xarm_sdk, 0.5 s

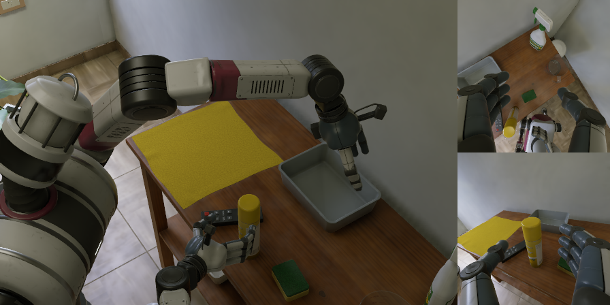R 411 214 230, 31 92 -25, 94 -33 -1, 86, tips 0 -53 145, 23 50 147, 0 50 147, -23 50 147. L 670 271 438, 39 -4 -92, 12 -99 9, 81, tips 0 50 145, 23 -48 147, 0 -48 147, -23 -48 147. Camera 614 -594 1369, -16 67 -73, 98 21 -3
right.set_servo_cartesian([411.1, 214.2, 230.1, -176.8, -75.3, 67.8])
right.set_gripper_position(578)
right.move_thumb(0.0, -52.9, 144.9)
right.move_index(23.0, 50.5, 146.6)
right.move_middle(0.0, 50.5, 146.6)
right.move_ring(-23.0, 50.5, 146.6)
left.set_servo_cartesian([670.2, 271.4, 438.4, 174.5, -22.4, 9.0])
left.set_gripper_position(547)
left.move_thumb(0.0, 50.4, 145.1)
left.move_index(23.0, -48.4, 146.7)
left.move_middle(0.0, -48.4, 146.7)
left.move_ring(-23.0, -48.4, 146.7)

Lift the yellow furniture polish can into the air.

right.set_servo_cartesian([408.4, 220.7, 215.3, -179.2, -75.0, 70.6])
right.set_gripper_position(581)
right.move_thumb(0.0, -53.1, 144.8)
right.move_index(23.0, 50.9, 146.6)
right.move_middle(0.0, 50.9, 146.6)
right.move_ring(-23.0, 50.9, 146.6)
left.set_servo_cartesian([667.4, 282.4, 452.5, 180.1, -17.2, 4.3])
left.set_gripper_position(549)
left.move_thumb(0.0, 50.5, 145.1)
left.move_index(23.0, -48.7, 146.7)
left.move_middle(0.0, -48.7, 146.7)
left.move_ring(-23.0, -48.7, 146.7)
